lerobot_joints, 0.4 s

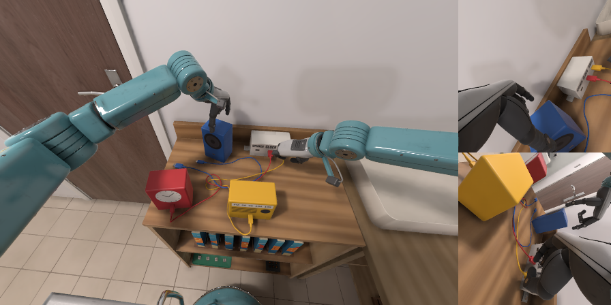R joints 94 46 -107 106 59 -33 -5, 542 -150 85, 39 -15 -91, 30 95 -3, 5, tips 18 33 107, 18 62 108, 6 44 74. L joints 80 25 -66 85 51 -73 33, 616 84 172, 0 0 -100, -93 37 0, 60, tips 15 4 124, 15 -99 125, 6 -43 74. Torso joints 291. Base. Head 6 49. Camera 152 8 543, 66 6 -75, 10 -100 0
{"right_j1.pos": 94.1, "right_j2.pos": 46.4, "right_j3.pos": -107.5, "right_j4.pos": 105.6, "right_j5.pos": 58.9, "right_j6.pos": -33.0, "right_j7.pos": -5.2, "right_grip.pos": 5, "right_thumb_x.pos": 17.8, "right_thumb_y.pos": 32.5, "right_thumb_z.pos": 106.7, "right_index_x.pos": 18.1, "right_index_y.pos": 61.6, "right_index_z.pos": 108.2, "right_middle_x.pos": 6.1, "right_middle_y.pos": 43.7, "right_middle_z.pos": 74.4, "left_j1.pos": 79.6, "left_j2.pos": 24.5, "left_j3.pos": -66.1, "left_j4.pos": 84.7, "left_j5.pos": 51.5, "left_j6.pos": -72.5, "left_j7.pos": 33.3, "left_grip.pos": 63, "left_thumb_x.pos": 14.9, "left_thumb_y.pos": 4.2, "left_thumb_z.pos": 124.2, "left_index_x.pos": 15.0, "left_index_y.pos": -98.6, "left_index_z.pos": 125.1, "left_middle_x.pos": 6.4, "left_middle_y.pos": -43.3, "left_middle_z.pos": 74.3, "t1.pos": 290.7, "forward.pos": 0.0, "left.pos": 0.0, "turn_left.pos": 0.0, "pan.pos": 5.7, "tilt.pos": 48.7}

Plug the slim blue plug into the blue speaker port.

{"right_j1.pos": 94.1, "right_j2.pos": 46.4, "right_j3.pos": -107.5, "right_j4.pos": 105.7, "right_j5.pos": 58.9, "right_j6.pos": -33.0, "right_j7.pos": -5.1, "right_grip.pos": 6, "right_thumb_x.pos": 17.9, "right_thumb_y.pos": 32.4, "right_thumb_z.pos": 106.7, "right_index_x.pos": 18.1, "right_index_y.pos": 61.3, "right_index_z.pos": 108.2, "right_middle_x.pos": 6.0, "right_middle_y.pos": 43.8, "right_middle_z.pos": 74.6, "left_j1.pos": 79.2, "left_j2.pos": 26.6, "left_j3.pos": -65.4, "left_j4.pos": 86.1, "left_j5.pos": 52.4, "left_j6.pos": -72.6, "left_j7.pos": 32.2, "left_grip.pos": 63, "left_thumb_x.pos": 15.0, "left_thumb_y.pos": 4.4, "left_thumb_z.pos": 124.1, "left_index_x.pos": 15.0, "left_index_y.pos": -98.6, "left_index_z.pos": 125.1, "left_middle_x.pos": 6.4, "left_middle_y.pos": -43.3, "left_middle_z.pos": 74.5, "t1.pos": 290.7, "forward.pos": 0.2, "left.pos": 0.0, "turn_left.pos": 0.0, "pan.pos": 5.5, "tilt.pos": 48.7}
